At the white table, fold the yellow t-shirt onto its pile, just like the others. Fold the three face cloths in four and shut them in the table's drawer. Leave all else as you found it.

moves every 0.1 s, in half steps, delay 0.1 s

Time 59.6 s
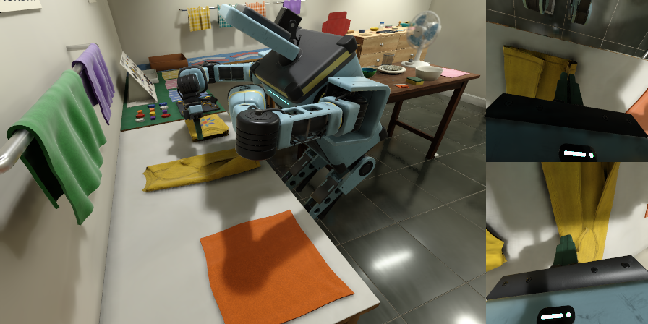C535 R448624471514591460531458415000e450583569 L502629452506600495533494406003e503569378

R452506476e491496469 L493514519484500498500
R454508477 L494518517486500499500
R458510478 L496518516486500497500
R462512478 L496518516486502497500
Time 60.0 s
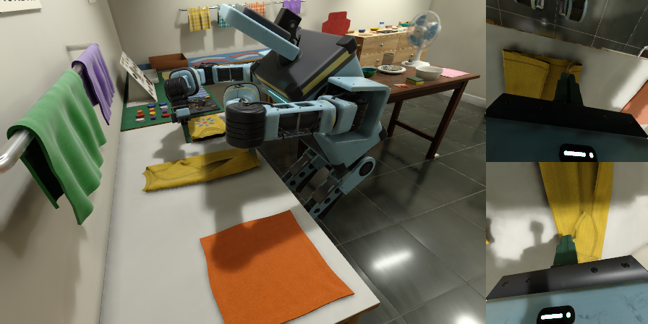C535 R437625465514591460531458415000e448584561 L501633457508598482533480408003e496568391

R463514481 L494518515488502497500
R465514483 L495518513488500497500
R469514482 L497516512490500498500
R480508489 L499510506494500499500
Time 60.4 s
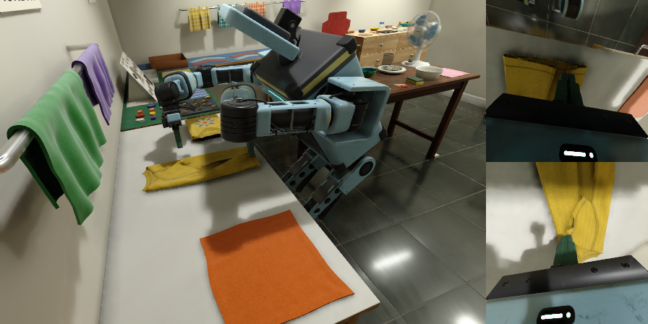C535 R430628462514591460532458415000e447585557 L500636459510596474532472410003e493569398

hold
L500500500
hold
hold
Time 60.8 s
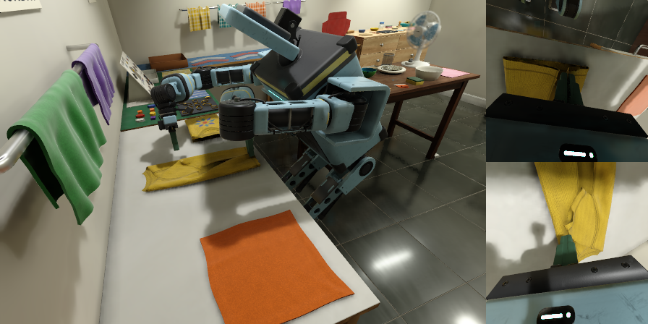C535 R427629460514591460532458415000e447586555 L500638460511595471532469411003e492570400

L498500501507500504506
L497500505515500506511
L499498506519500507500
L498498508520500509515e512500466
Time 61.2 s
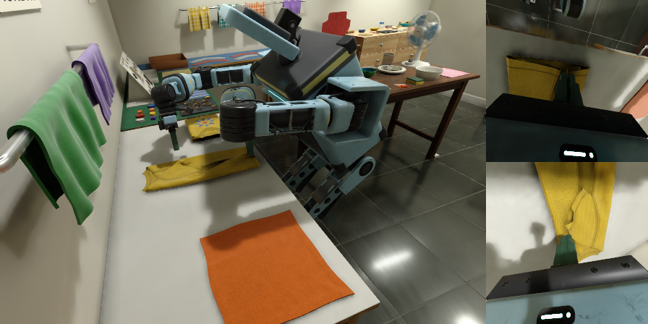C535 R427629461514591460532458415000e447586555 L499638461509597476533475409003e493570398

L496498507520500509500e513498470
L496496509519500507504
L497496512519500507500
L495494511521500507506
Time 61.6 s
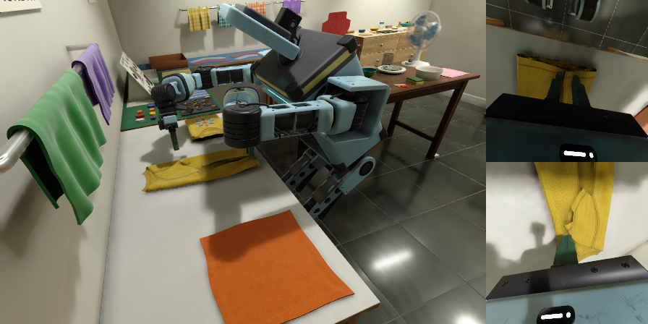C535 R427629461514591460531458415000e447585555 L499637462503600491534490406020e496571391

L493474502519500507500
L494456492515500506503
L492452482513500505500
L488460474510500502500
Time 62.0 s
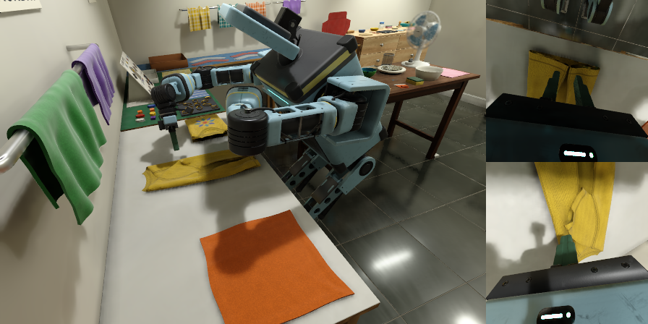C535 R427629461514591460531458415000e447585555 L498632463498600504534505406029e499570384

L480464462508500502500
L473466450506500501505
L464468436506500501500
L456470426506500501500
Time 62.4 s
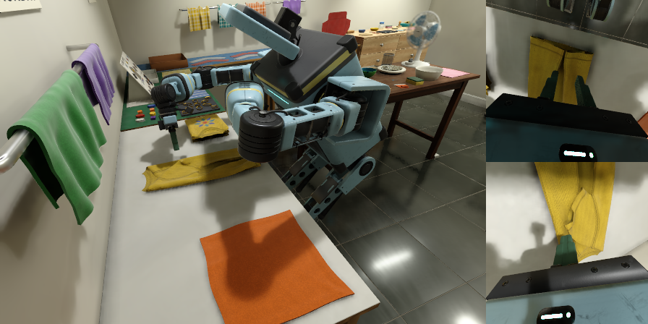C535 R427629461514591460531458415000e447585555 L493623455496599511533512406034e507568373

L449476420506500501500e557502444
L445482421503500503503e550502454
L443490429503500503500e539508466
L443496437e526506479
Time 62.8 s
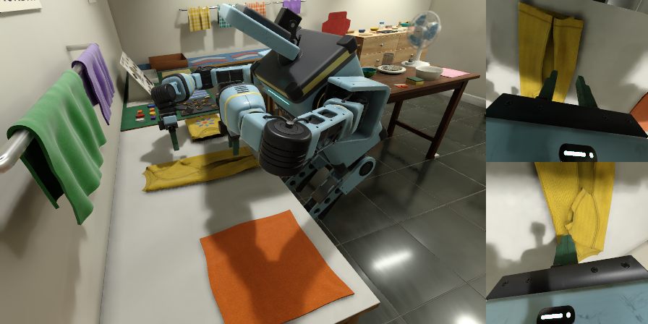C535 R427629460514591460531458415000e447585555 L481617437494599515533516407037e521570359

L444500441
L445500448500498500500
L448500452
L451500457500500500500
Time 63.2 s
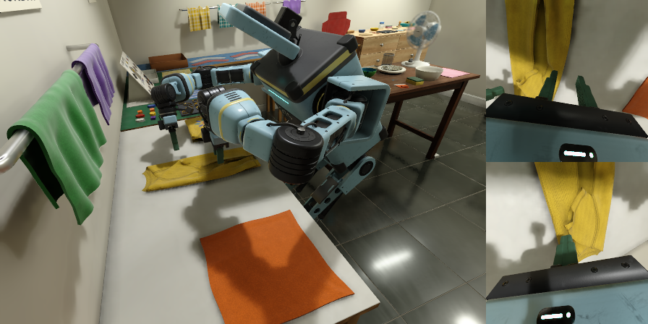C535 R427629461514591460531458415000e447585555 L470617426494598516533517407037e523571357

L454500462
L456500469
L474500481
L491500494
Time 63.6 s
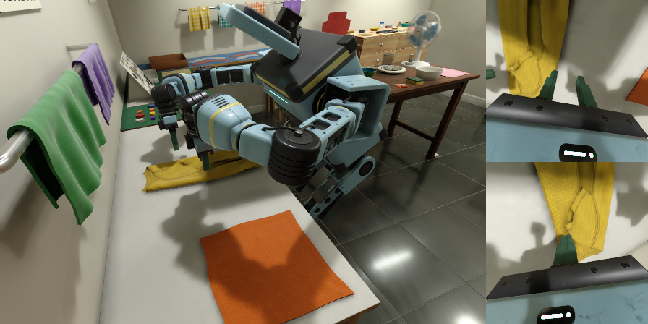C535 R427629461514591460531458415000e447585555 L460617417494598516533517407037e521572358

hold
L500500500
R498500500 L496500501500500500496
R489500495 L481502504504500501500
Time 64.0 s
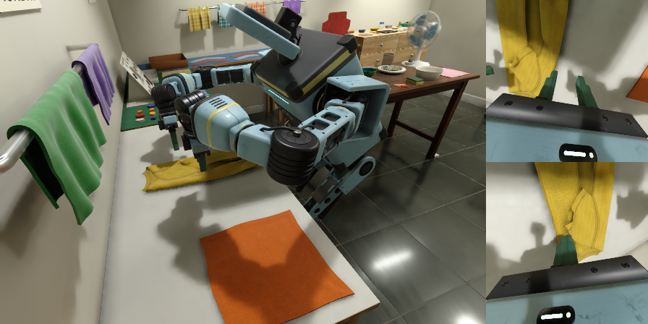C535 R427629461514591460532458415000e447585555 L459617416494599516533517407035e521572358

R479502493 L464502506506500501497
R472502489 L453504507507500504500e480504516
R472504489 L450506511509500504495e474502521
R472504489500502500500 L448508510509500504500
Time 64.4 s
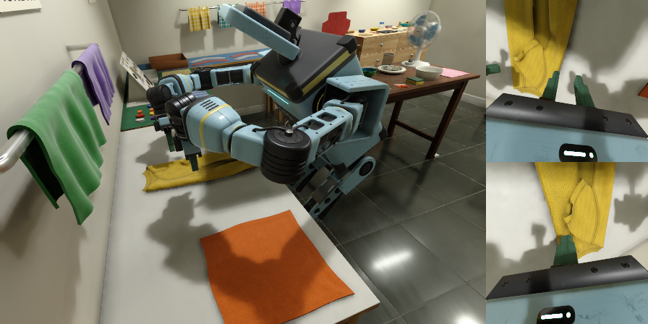C535 R422629459514591460531458415000e446586552 L451618418493598521533522408025e518573361

R470506489 L443510513509500504494
R470510489 L441516515511500505500
R472512489 L442520517511500505495
R473514491500500500500 L444522519511498505500
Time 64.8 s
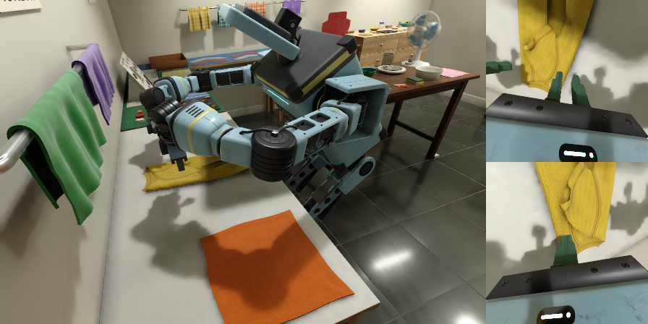C535 R415631456514591460531458415000e446586545 L437621421490595529532531410014e510577368

R473514491 L443524521513498505495
R477514492 L447526522513500505500
R481516491500500500500 L454528522511500505500
R485516494e500498484 L458526521509500504500
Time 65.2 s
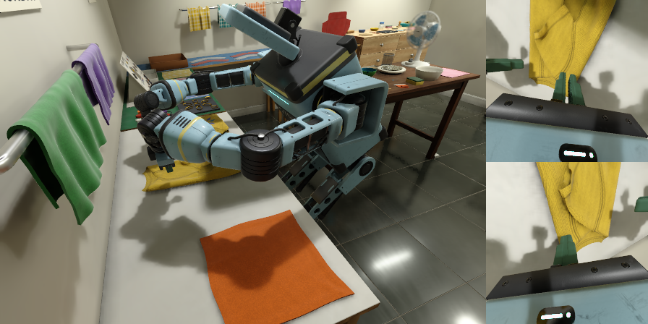C535 R411634455515591460531458415000e446587541 L427626425487592536531539413007e506581373

R487518495 L464526522505500503493
R490518498 L468528521
R492522498 L473534518
R494522499 L477534517
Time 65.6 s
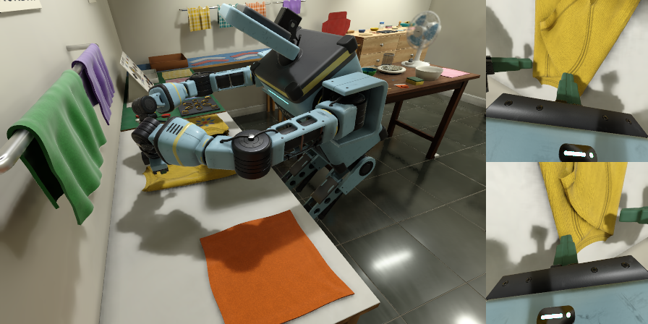C535 R409638454515591460531458415000e446588538 L420632430486591540531542415000e501585381

R497522497 L482530516
L489518510
hold
R500500500
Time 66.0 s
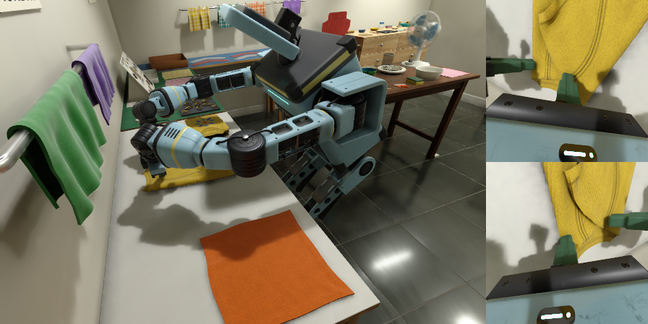C535 R408641454515591460531458415000e447590537 L417637432486591539531542415000e498588386

hold
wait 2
R500502498
hold
R500504498
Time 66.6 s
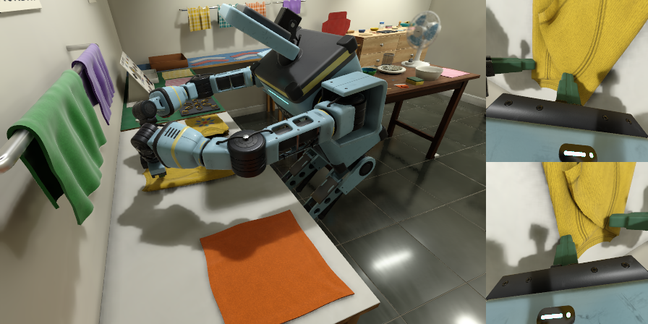C535 R408641453514591460531458415000e447590537 L417637432486591539531542415000e498588386

R500502500
hold
hold
L498506500502500500500
R500502500 L499512498
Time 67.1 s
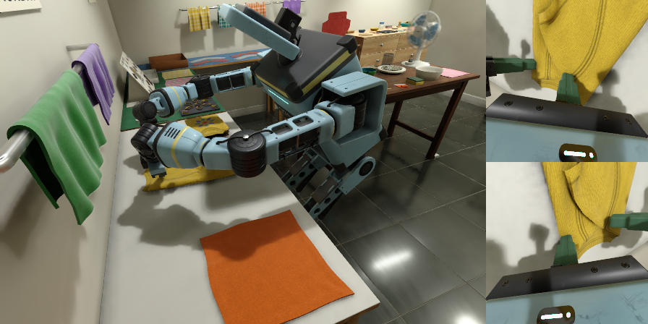C535 R408642453514591460531458415000e447590537 L417637432485591539531542415000e498588386

L500514498e500500498
R500502498 L500512498
R500502498 L498512500
L498512500
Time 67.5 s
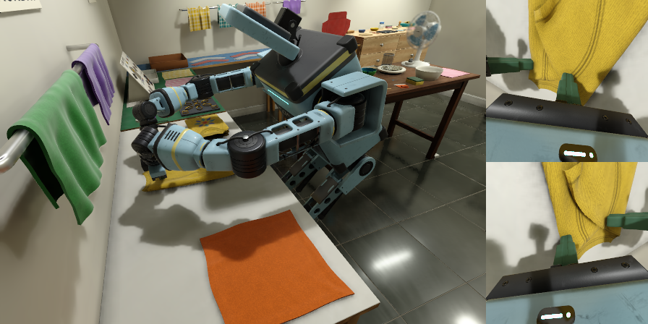C535 R408642453514591460531458415000e447591537 L417640432485590540531543415000e498589386

L499508496
R500502500 L500502490
L501502486
L501502486
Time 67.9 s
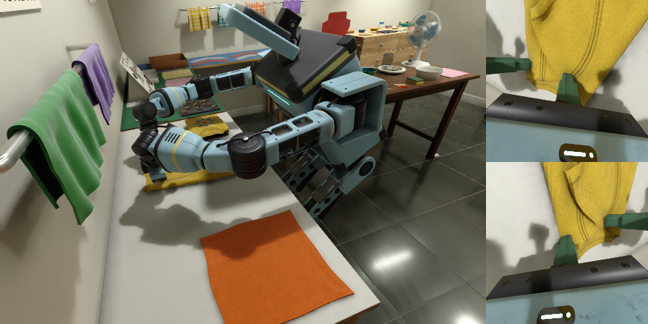C535 R408642453514591460531458415000e447591537 L416641431485590540531543415000e498589386

R500502498 L501502486
R500504498 L501502486
L501502488
R500502500 L501500488
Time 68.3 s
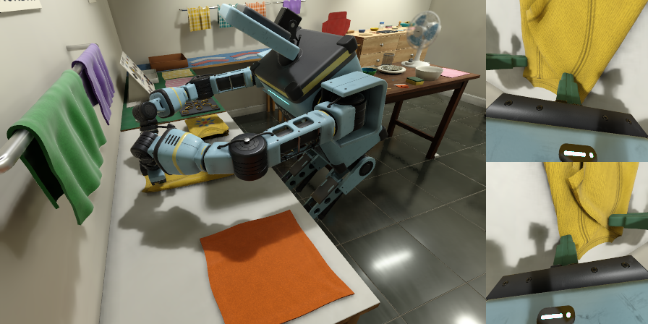C535 R408643453514591460531458415000e447591536 L417641428485590540531543415000e499589385

L499500485
L499500485
L501502488
R500504500 L501502488
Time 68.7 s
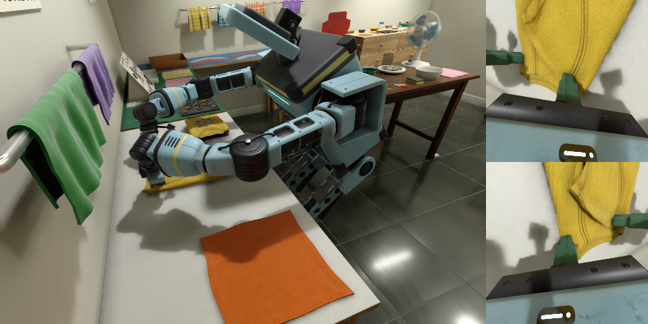C535 R408643453514591460531458415000e447591536 L417641425485590540531543415000e500590384

L501500488
R500502500 L501500488
L501500488
L501498488500500500514
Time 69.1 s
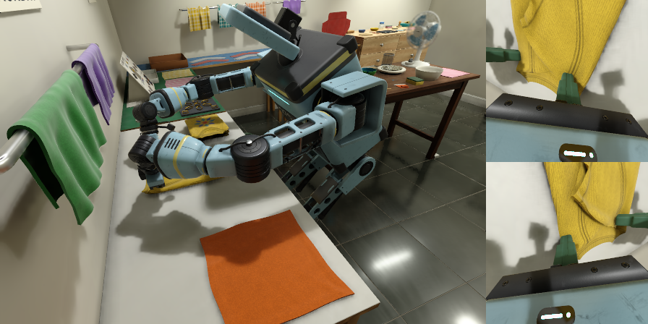C535 R408643453514591460531458415000e447591537 L417641422485590540531543415000e500590383

L503486488498500500507
L505472489496500499508
L507462487495500497500
L510458486493500496510
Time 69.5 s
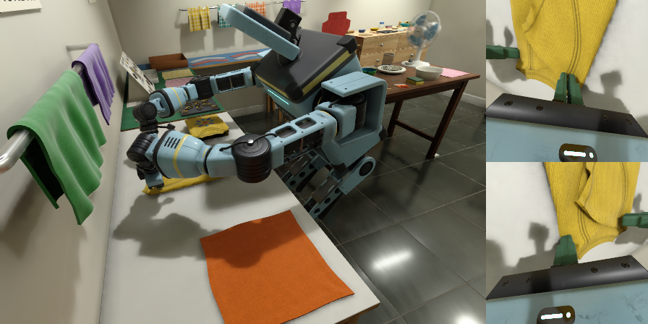C535 R408643453514591460531458415000e447591537 L418638420486591539531541414007e501588381

L516458485490500498500
L526460486489500495506e511464480
L534464488489500495500
L537468490489500495505
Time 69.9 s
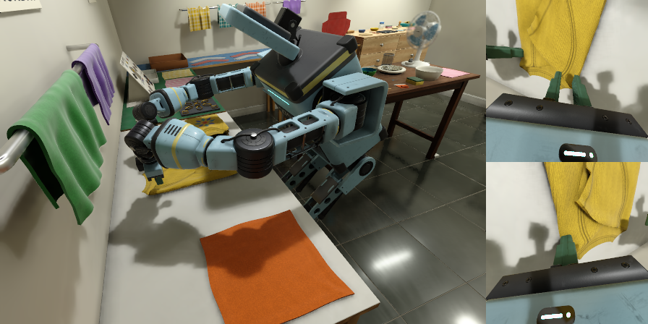C535 R408643453514591460531458415000e447591537 L422628416488594532532534411023e503580377

L539476493489500495500
L536482494491500496500
L521490497
hold
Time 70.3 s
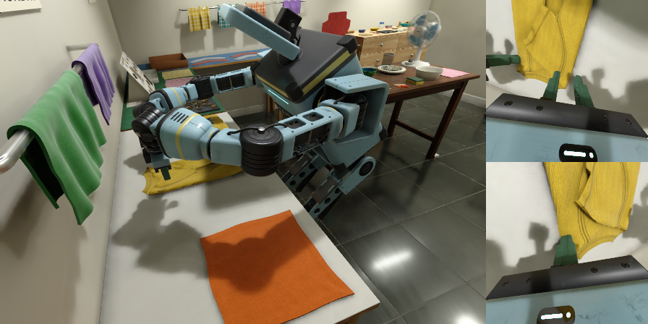C535 R408643453514591460531458415000e447591537 L429624415491596525533527410028e506577373

hold
hold
R500496502501494502500 L498502501500508502500
R501488504501488506514 L496504501498514501500
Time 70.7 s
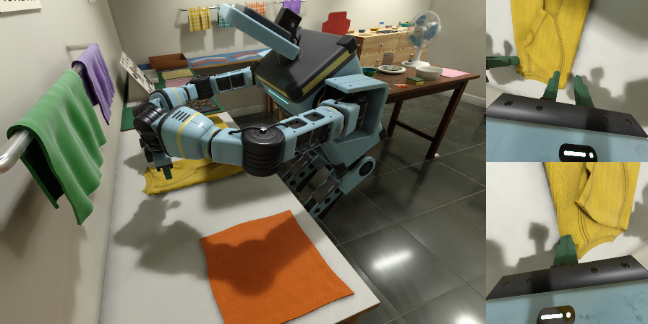C535 R408643453514591460531458415000e447591536 L430623415491596525533526409028e506577372

R501480504500484508507 L496506501498518501500
R499478506501484506508 L495506503497518503500
R499478506502482507500 L494504501497518503500
R499478506502482509504 L492504500497518503500
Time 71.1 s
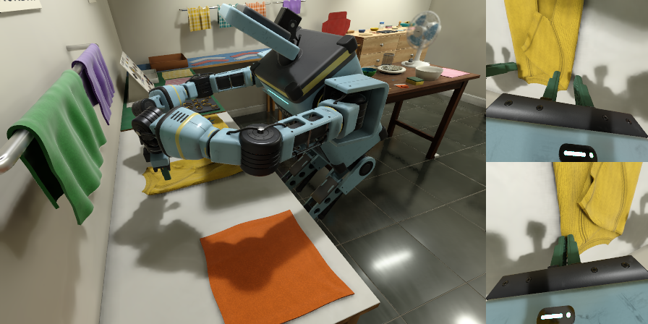C535 R408639454514591462541460418005e446589537 L429624415492597524522525406028e505577374

R499480506500482508500 L493506502499520504500
R499480506500482508503 L493506502499520504504
R499482504502480511500 L494506501497522503500
R499486504502478511500 L494506501497522503497
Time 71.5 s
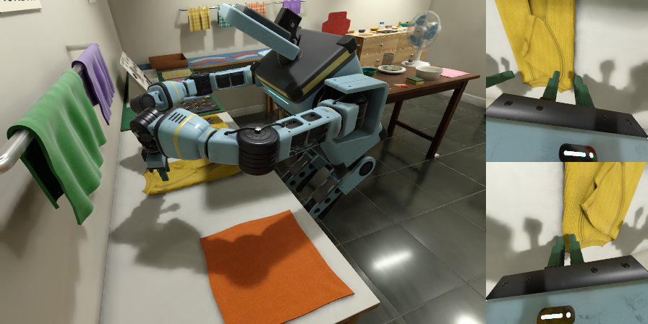C535 R408635455513593465555464425011e446587537 L428625416493597524507524403032e504578376

R499492504502478509500 L491506502497524503500
R500494502502476509504 L491508502497524505500
R500498500502476509500 L492508500497524505500e489496512
R500500500502474509500 L492508500497526503500e490494514
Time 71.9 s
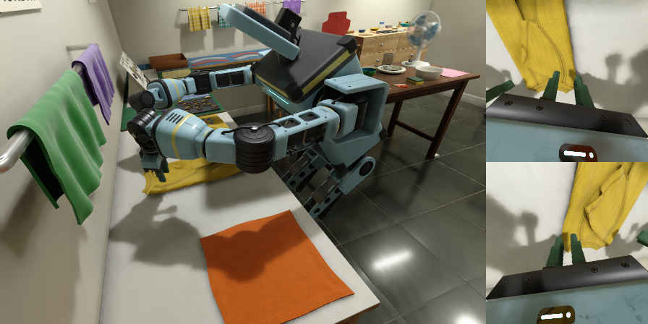C535 R408633456512594468569469435015e446585536 L426627416494597522489522403029e502579378

R500500500502472509500 L489506502495528505500
R498500500502472509504 L489506503495528505505
R498502500502472509500e499490485 L489508502497528505500
R498502500504472509500 L491508502497528505497
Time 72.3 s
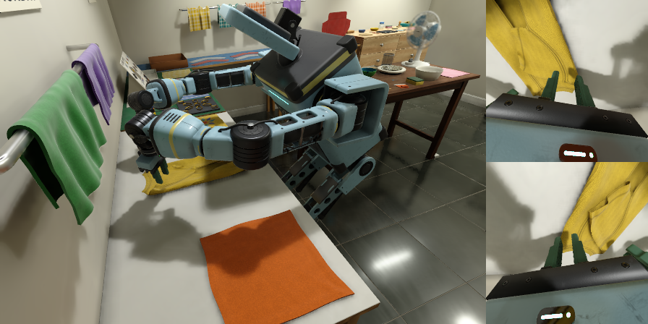C535 R407633456512595472583475450019e446584534 L424628416496598520469518407034e500578382

R498502500504472509500 L492508500497528505500
R497500497502472507504 L489508502497530505500
R495502497502472507500 L489508502497528503500
R495502495502472509500 L489508502497528503500
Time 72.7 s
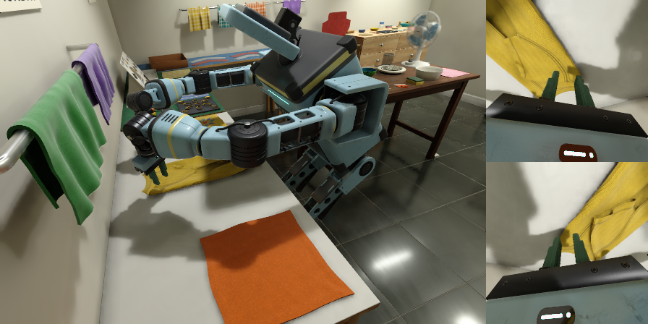C535 R407633456512597477593481468023e447583530 L422630416496598519449514415031e498579385

R497502495502474509500 L491508502497528505500
R497502495502474509503 L491508502495526505504
R495504495502474509500 L491506502495526505500
R495504495502476507500 L491506502497524505497
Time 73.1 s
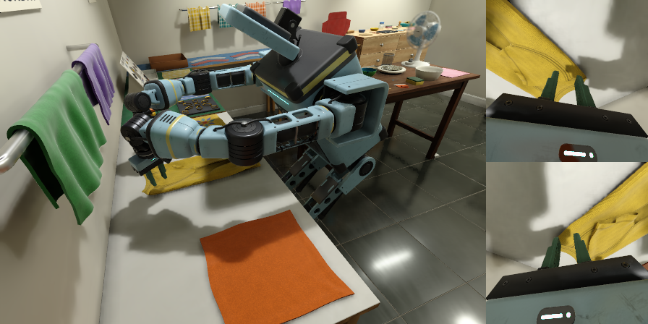C535 R406633455510598481599488490026e447582526 L420632417497599516430509429035e496580390

R495502495502478507500 L490508500497524503500
R496502493502478507503 L492508500497524503500
R496504493502478507500 L491506502497522503500
R496504493502478507500 L492504500497520503500
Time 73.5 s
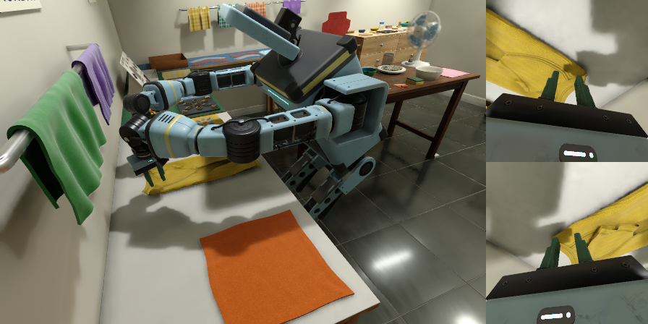C535 R405634453508598484600492505029e448582523 L418633417497599514419506441032e495581392

R496504491502480507500 L493504502497520503500
R496504493501482504503 L494506501499518504500
R496504493501482504500 L494506501499516504500
R498506491501482506500 L494504501497518503504
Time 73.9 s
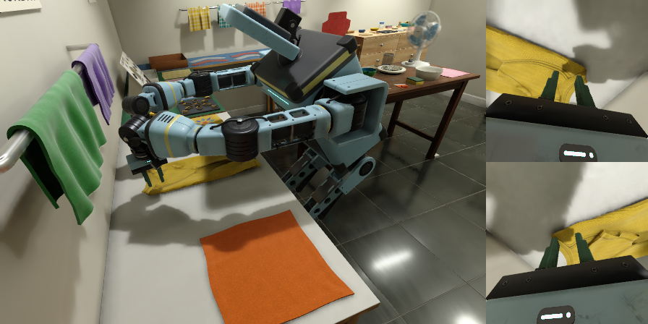C535 R404635452506599487598496520032e449582519 L417634417497599513412503453032e494581394

R498506491502484507500 L494504501497518503500
R496504493503486505500 L494504501497516503500
R497500495501490502500 L496504501500510502497
R499500498500496500504
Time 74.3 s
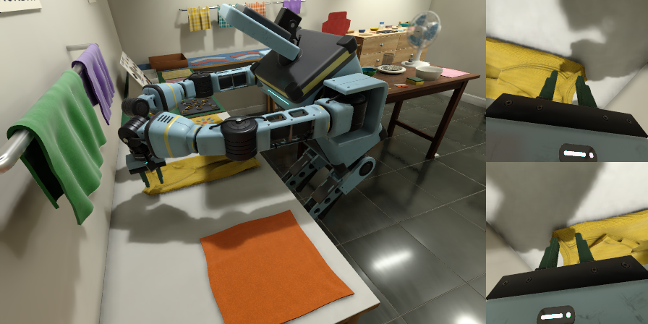C535 R403636450504599489595500532032e450582516 L415635417496599512406500465036e493582396

hold
hold
R502500500500500500497
hold
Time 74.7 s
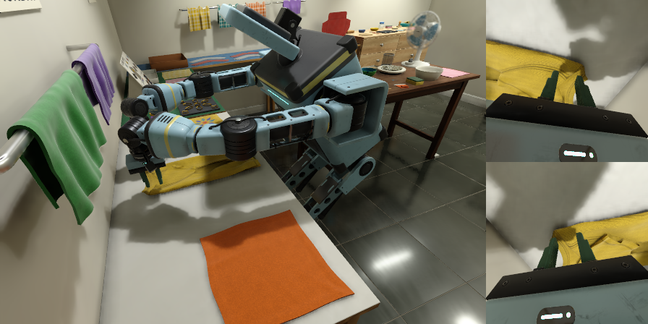C535 R403636450504599489594500534036e450582515 L415636418496599512406500467033e493582397

hold
hold
R499508498 L499506498
R499514498 L497514497
R499520496 L497520497498498500500
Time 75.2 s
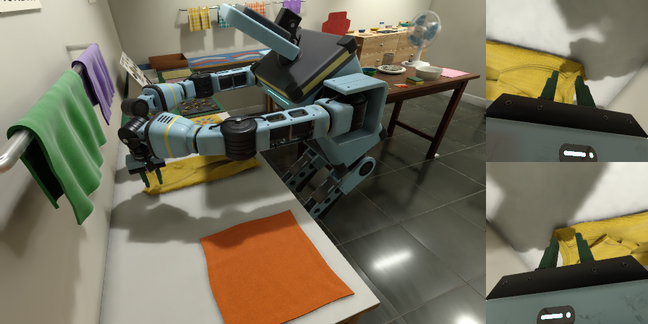C535 R403637450504599489594500534033e450583515 L415636417496599512406500467033e493582397

R497522495 L495520497
R497520495498500501500e500502498 L495518497
R499516496 L497514497
R498508500 L499508498
